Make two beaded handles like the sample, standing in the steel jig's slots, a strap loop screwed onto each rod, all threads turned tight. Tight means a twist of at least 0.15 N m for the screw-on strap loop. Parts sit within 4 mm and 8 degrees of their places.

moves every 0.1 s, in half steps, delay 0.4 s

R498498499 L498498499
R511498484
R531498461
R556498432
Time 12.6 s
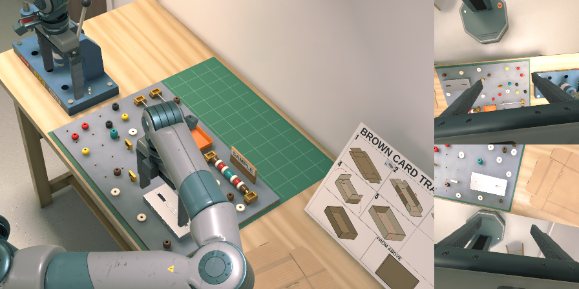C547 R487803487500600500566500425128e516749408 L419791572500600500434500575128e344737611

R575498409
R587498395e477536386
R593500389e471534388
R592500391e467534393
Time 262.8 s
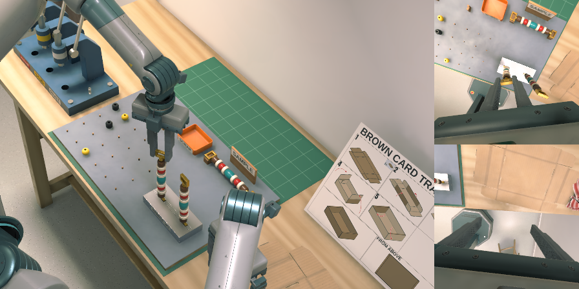C547 R525803433500600500555500416128e501762357 L483816534501600500583500444029e418720582

L498500501502658501500
L498500501500658500500e511550522
L498500501500658500500
L498500501501656498500
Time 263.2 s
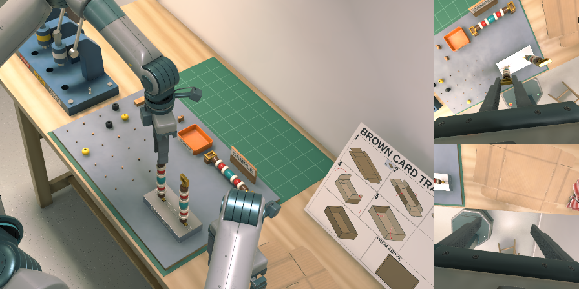C547 R525803433500600500555500416128e501762356 L483816534501600500498500400029e419728588

L498500501502654499500
L498500501501652498500e509540513
L498500501501650498500
L498500501501650498500
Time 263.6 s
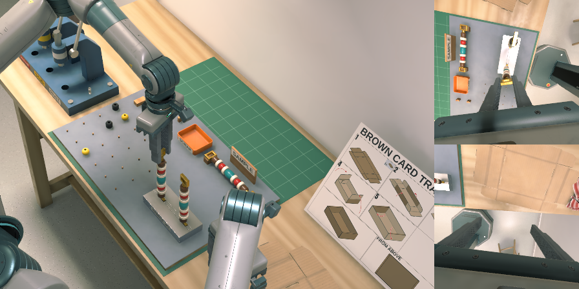C547 R525803433500600500555500416128e501762357 L483816534500600500421500439029e420736591

L498500499501650498500
L498500499501650498500e509532505
L498500499501650498500
L498500499501648498500
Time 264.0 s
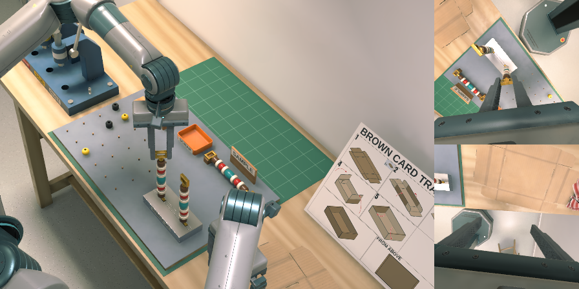C547 R525803433500600500555500416128e501762357 L483816534500600500400500510029e421743594

L498500499501640498500
L498500499501620498500
L498500499501578498500
L498500499501540498500
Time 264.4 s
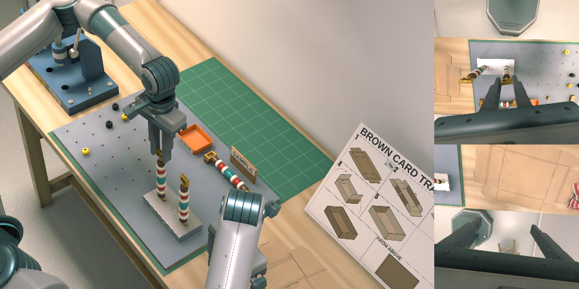C547 R525803433500600500555500416128e501762357 L483816534500600500442500581029e423748595

hold
hold
hold
L498500501499500498512
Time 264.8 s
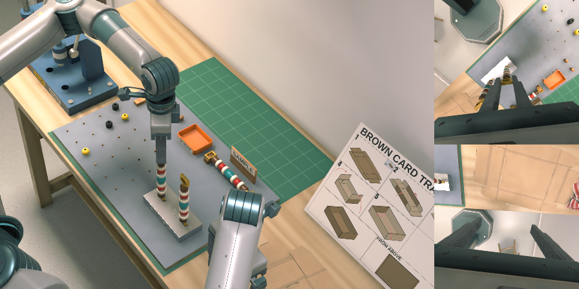C547 R525803433500600500555500416128e501762357 L483816534500600500500500600029e424752595

hold
L498500501501498498500
L496498499500472500500
L496498499500436500500e500482494
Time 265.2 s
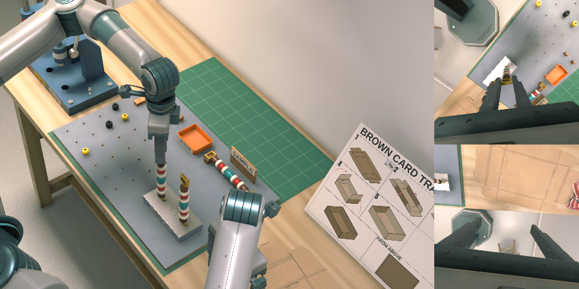C547 R525803433500600500555500416128e501762357 L483816534500600500503500600040e424752595

L498498499498396499500
L498496501498372499500
L498498501498358499500
L498498501500352500500e496468491
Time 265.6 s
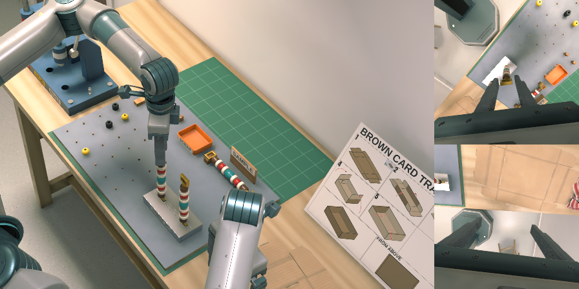C547 R525803433500600500555500416128e501762357 L483816534501600500496500600041e423751595

L498498499500350500500
L498498499500350500500
L496498499498350499500e494466490
L496498501498350499500
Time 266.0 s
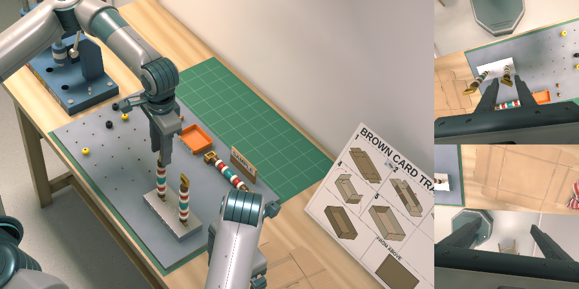C547 R525803433500600500555500416128e501762357 L483816534501600500432501573041e422747594

L496496501498348499500
L496498501500346500500e494462486
L498498501500344500500
L498498501500344500500
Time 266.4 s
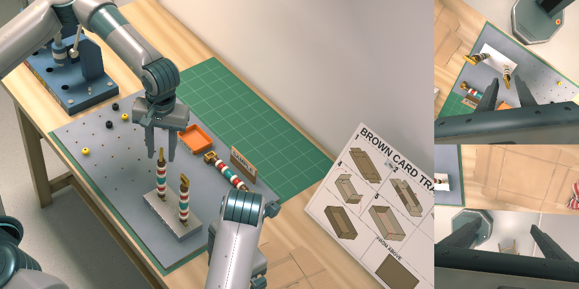C547 R525803433500600500555500416128e501762357 L483816534500600500400500497041e421740593

L498498501500342500500e494456478
L498498499501342498500
L498498501501342498500
L496496501501342498500e494450469
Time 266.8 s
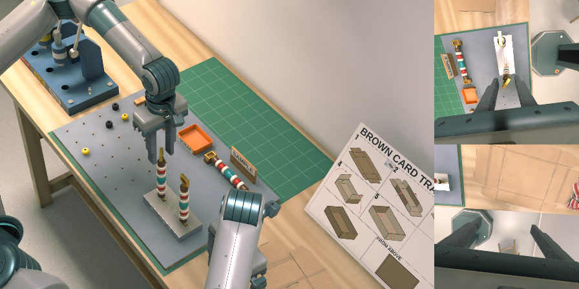C547 R525803433500600500555500416128e501762356 L483816534500600500447500415041e420734590

L496496501498342499500
L496498501498342499500e494446461
L498498501498348499500
L498498501500358500500
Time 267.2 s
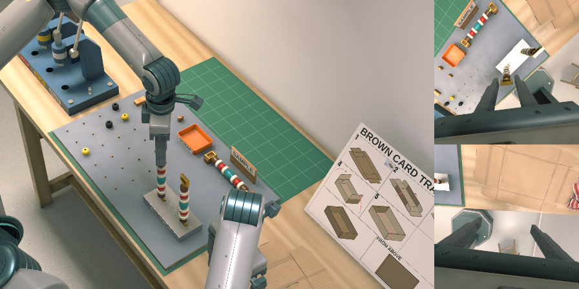C547 R525803433500600500555500416128e501762357 L483816534500600500523500403041e419726586

L498498499500384500500
L498498501500426500500
L498498501500464500500
hold
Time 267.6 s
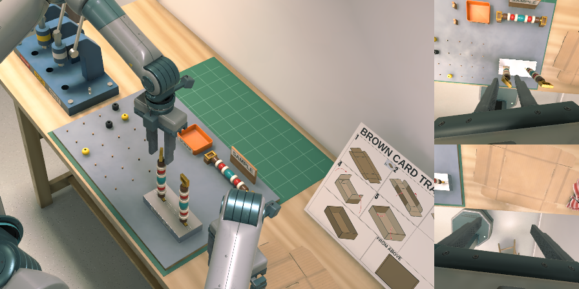C547 R525803433500600500555500416128e501762356 L483816534500600499594499465041e417717580

hold
hold
L498498499500500500460
hold
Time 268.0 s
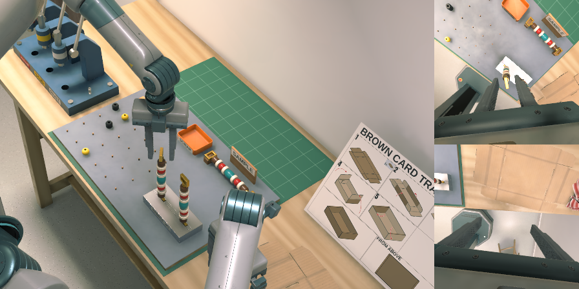C547 R525803433500600500555500416128e501762357 L483816534500600500600500497041e417713577

hold
L496498501
L496498501501504498500
L496498501501532498500
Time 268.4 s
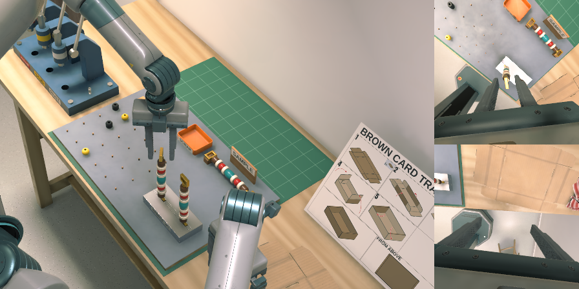C547 R525803433500600500555500416128e501762357 L483816534500600500600500497007e417713576

L498498501501568498500
L498498501500608500500
L498498501500634500500
L498498501500648500500e510554538
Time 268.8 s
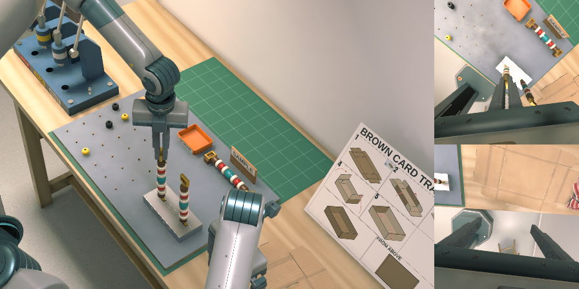C547 R525803433500600500555500416128e501762357 L483816534501600500600499493007e417714577

L498498501501654498500
L498498501501658498500
L498498501501658498500
L498500499501658498500e512552526
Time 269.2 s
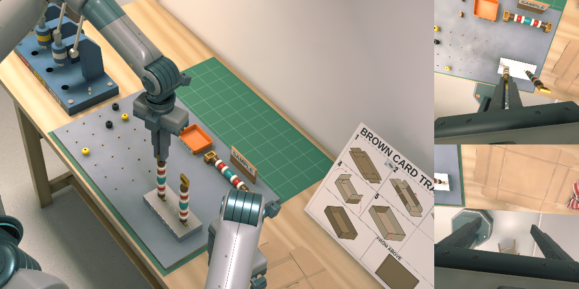C547 R525803433500600500555500416128e501762357 L483816534500600500573500432008e418721583

L498500499501658498500
L498498499501658498500
L498498499501658498500
L498498501500656500500e508544517
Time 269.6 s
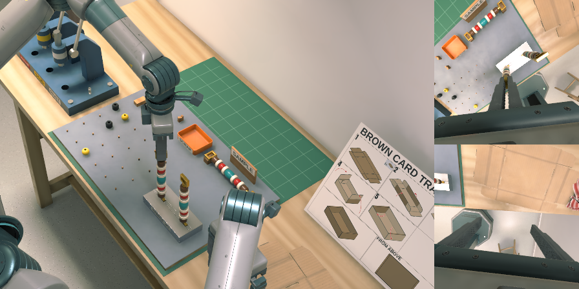C547 R525803433500600500555500416128e500762356 L483816534500600500493500400008e419730588

L498500501498654499500
L498498501498652499500
L498500499500650500500
L498500499500650500500e508538510
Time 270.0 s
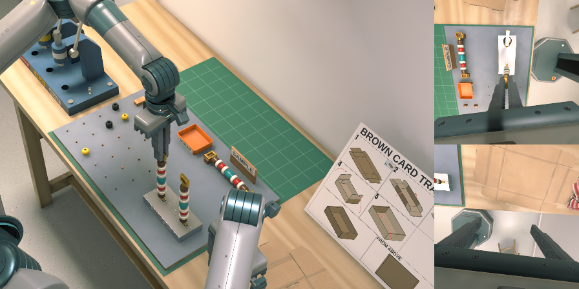C547 R525803433500600500555500416128e500762356 L483816534500600500418500443008e421737592

L496500499500650500500
L496500499500650500500
L496500499501650498500
L498500501500646500500e507530504
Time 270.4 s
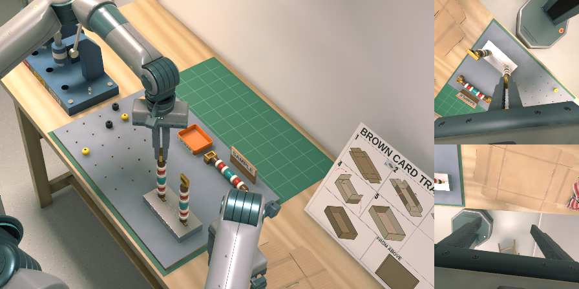C547 R525803433500600500555500416128e500762356 L483816534500600500406500535008e422744594

L498500501500638500500
L498500501500612500500
L496500499501570498500
hold
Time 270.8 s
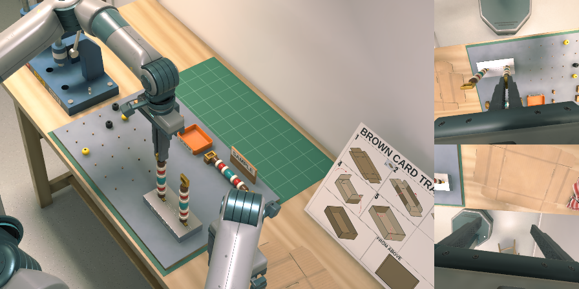C547 R525803433500600500555500416128e500762356 L483816534500600500464500593008e423749595

hold
hold
hold
L498500501500500500533
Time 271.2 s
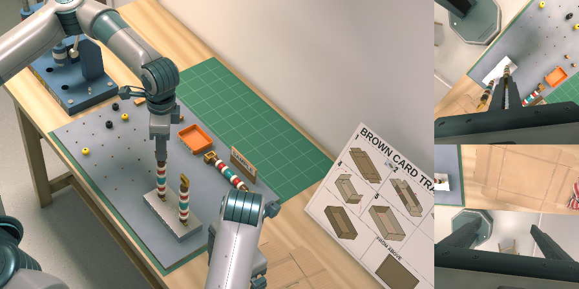C547 R525803433500600500555500416128e501762356 L483816534501600500503500600008e423752595

hold
hold
hold
L498496499500496500500
L498496499500466500500
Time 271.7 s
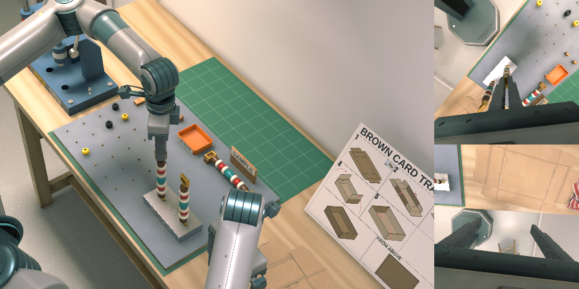C547 R525803433500600500555500416128e501762357 L483816534501600500503500600025e423752595

L498498501500428500500
L498498501500390500500e497480497
L498498501499368498500
L496496501499356498500
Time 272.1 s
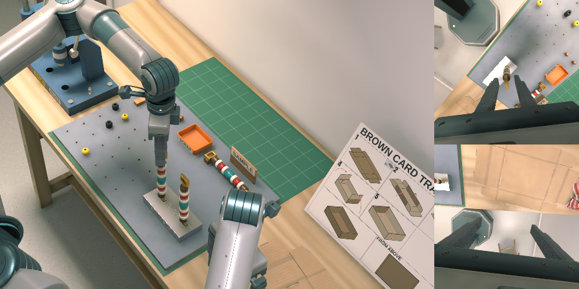C547 R525803433500600500555500416128e501762357 L483816534500600500494500600041e424752595

L496498501498352499500e494466492
L498498501498350499500
L498498501500350500500
L498498499500350500500
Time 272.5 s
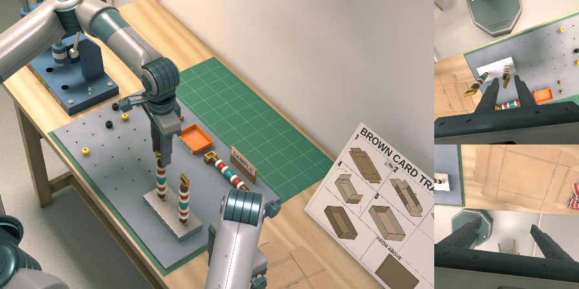C547 R525803433500600500555500416128e500762356 L483816534501600500437501577041e423748595

L496498501500350500500
L498498501498348499500e495464486
L496498501498346499500
L498496501499344498500
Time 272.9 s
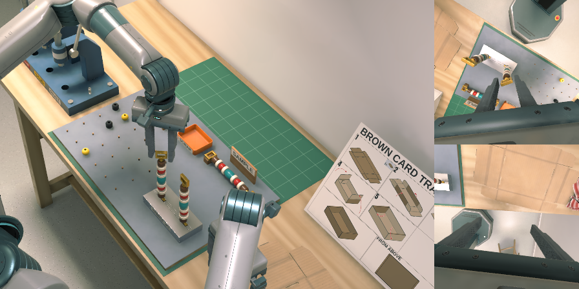C547 R525803433500600500555500416128e500762356 L483816534500600501400500493041e422742593

L496498499500344500500
L498498501500342500500e496456476
L498498499500342500500
L498498501501342498500
